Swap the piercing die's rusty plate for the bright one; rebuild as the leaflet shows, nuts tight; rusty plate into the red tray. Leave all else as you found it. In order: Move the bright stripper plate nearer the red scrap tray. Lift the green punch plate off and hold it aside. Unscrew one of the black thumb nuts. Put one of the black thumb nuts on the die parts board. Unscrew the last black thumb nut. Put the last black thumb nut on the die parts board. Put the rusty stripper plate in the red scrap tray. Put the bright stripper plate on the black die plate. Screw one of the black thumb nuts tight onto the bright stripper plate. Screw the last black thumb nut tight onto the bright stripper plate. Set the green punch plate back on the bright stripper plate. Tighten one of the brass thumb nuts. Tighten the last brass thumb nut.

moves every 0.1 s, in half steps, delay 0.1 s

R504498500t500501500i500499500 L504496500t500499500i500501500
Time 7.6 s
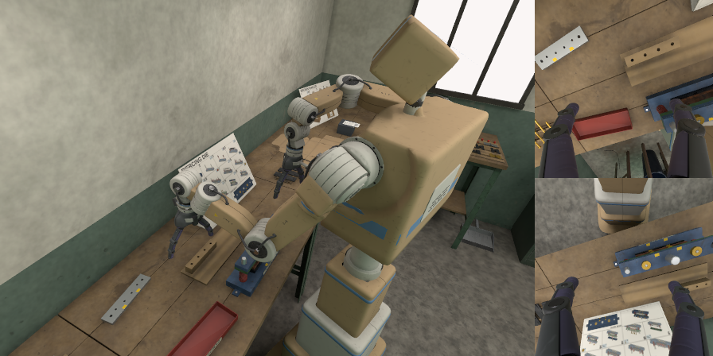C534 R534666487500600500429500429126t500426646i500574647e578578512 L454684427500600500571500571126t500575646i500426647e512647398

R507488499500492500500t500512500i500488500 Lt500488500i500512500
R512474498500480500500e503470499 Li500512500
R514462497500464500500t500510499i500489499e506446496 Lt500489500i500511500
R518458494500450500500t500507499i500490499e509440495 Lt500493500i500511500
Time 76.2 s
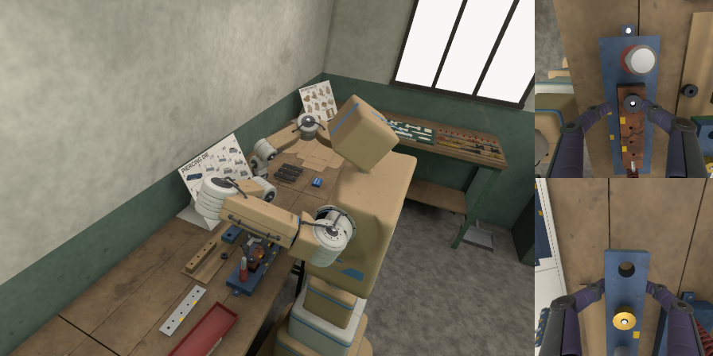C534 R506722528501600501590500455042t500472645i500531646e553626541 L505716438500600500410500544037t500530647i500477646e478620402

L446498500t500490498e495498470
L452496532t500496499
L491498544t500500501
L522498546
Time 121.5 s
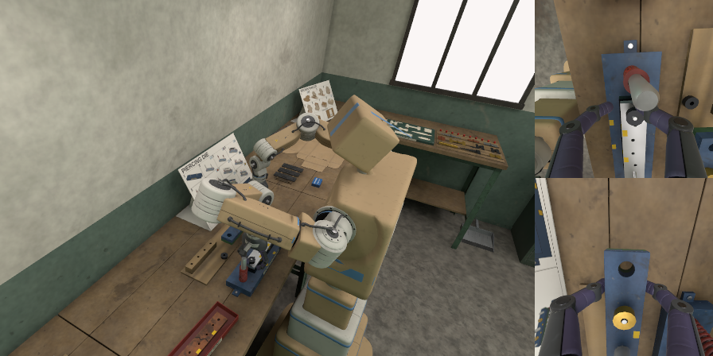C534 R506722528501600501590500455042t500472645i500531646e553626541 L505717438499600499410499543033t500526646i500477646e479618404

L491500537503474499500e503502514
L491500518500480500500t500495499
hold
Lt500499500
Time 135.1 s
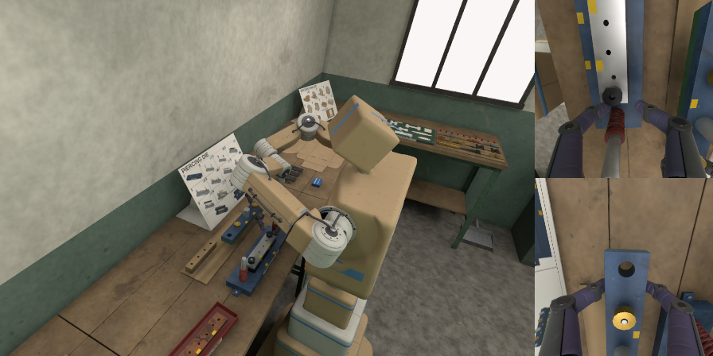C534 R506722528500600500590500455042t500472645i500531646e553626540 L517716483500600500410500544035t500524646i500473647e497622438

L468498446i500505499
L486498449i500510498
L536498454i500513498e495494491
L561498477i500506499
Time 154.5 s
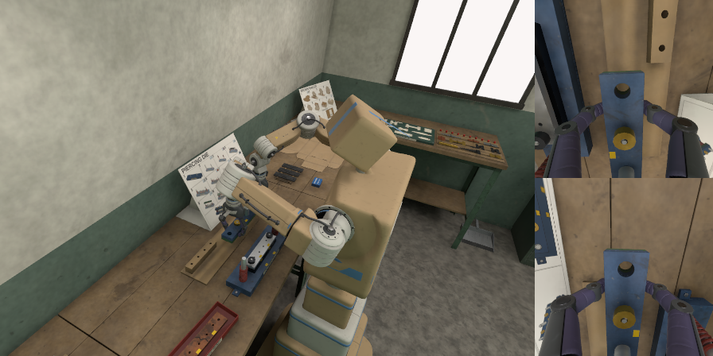C534 R505716528500600501590500456042t500471645i500530646e554621541 L483716481500600500410500544043t500529646i500470646e490622430

R506424490 L505418489
R506430479 L505428478
R508436464 L506436464
R509446447 L507446447e488466456
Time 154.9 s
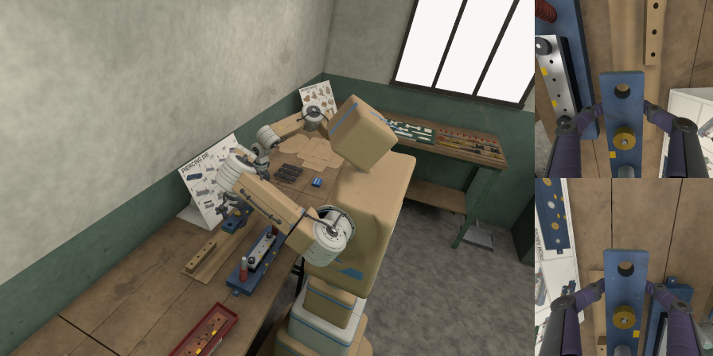C534 R506703524500600501590500456042t500471645i500530646e556613540 L483703477500600501410500544043t500529646i500470646e490613425

R510452433 L509452430e482468443
R513460425t500541479 L512460423e481472436
R516466424 L514464424e485478437
R521470422 L519470421e487482436
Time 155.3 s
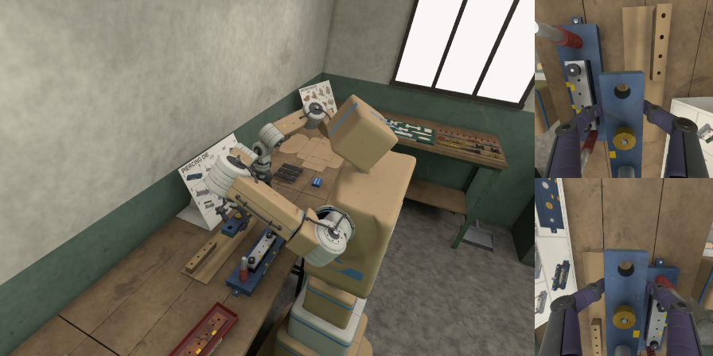C534 R508696509500600501590500456042t500471645i500530646e555609533 L485696462500600501410499544043t500529646i500470646e485607410

R528474427 L526472426e491484438
R537476431 L536476428e494488441
R543482438e501484477 L542482435e498492452
R546486445e502484479 L544486445e499494461
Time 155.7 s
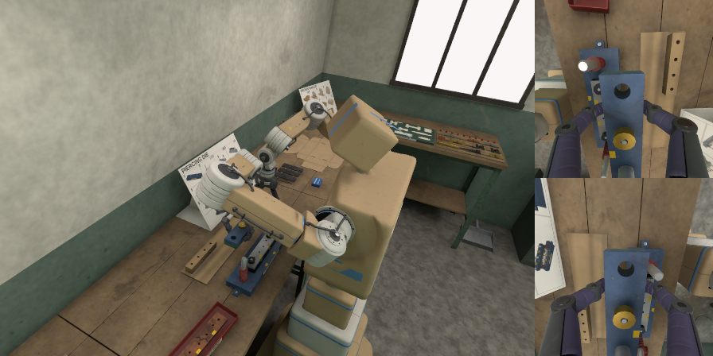C534 R515694493500600501590501456042t500471645i500530646e554607527 L492694446500600501410499544043t500529646i500470646e483605396

R543488457e500490485 L542486455e502496473
R538492466e498498488 L537490463e501496481
R530496475e497502490 L528494473e501498487
R519502486e496506494 L517502485e500504496
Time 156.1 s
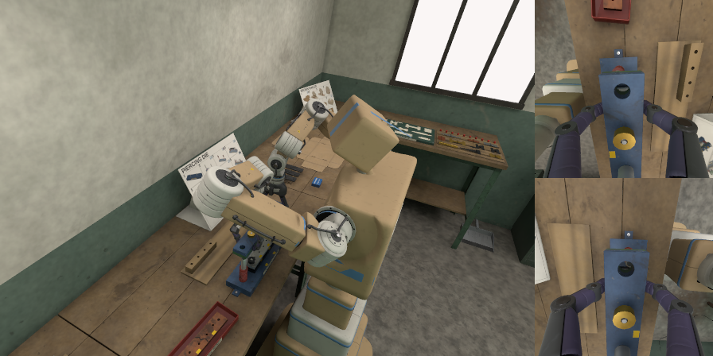C534 R522694485500600501590501456042t500471645i500530646e554606525 L499694438500600501410499544043t500529646i500470646e483604390

R510506496e495508496 L509506495e497510501
R504502502e496506498 L504500500e500506504
Re499500497 Le501500503
L504488500
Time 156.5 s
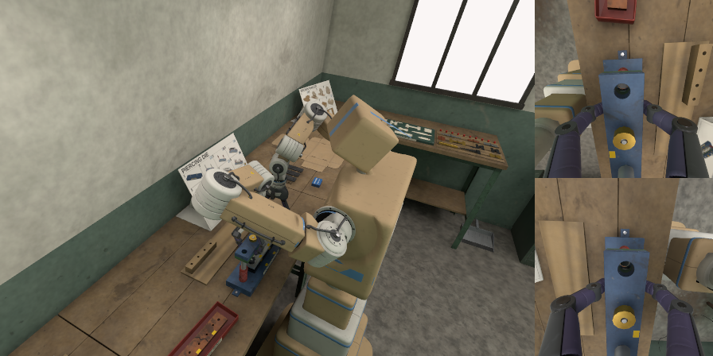C534 R522697484501600501590500456042t500471645i500530646e553608525 L500696437500600500410500544043t500529646i500470646e483606391

hold
L503488499
hold
R504490502
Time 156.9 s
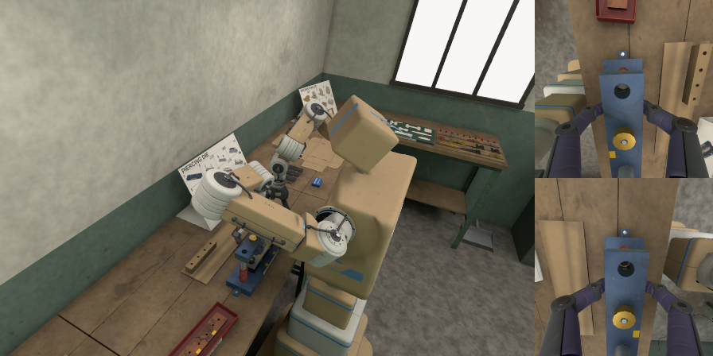C534 R523697484500600501590500456042t500471645i500530646e553608525 L500697437500600501410500544043t500529646i500470646e482606391

R503494503499500497500 L504492502498500499500
R503496503 L504496500
R503496503 L504498500
R504496502 L503498499
